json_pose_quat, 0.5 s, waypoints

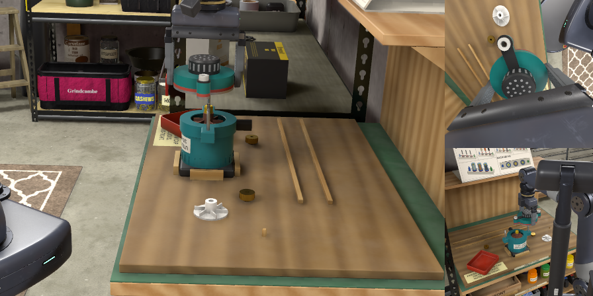R 375 278 203, -1 0 -100, -83 -55 1, 104. Camera 1040 -715 525, -50 79 -35, 84 54 3
{"arm": {"position": [0.375, 0.278, 0.203], "rotation": [0.003, 0.880, -0.474, -0.004], "gripper": 0.104}}

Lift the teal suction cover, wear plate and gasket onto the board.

{"arm": {"position": [0.448, 0.103, 0.193], "rotation": [0.003, 0.880, -0.475, -0.002], "gripper": 0.090}}
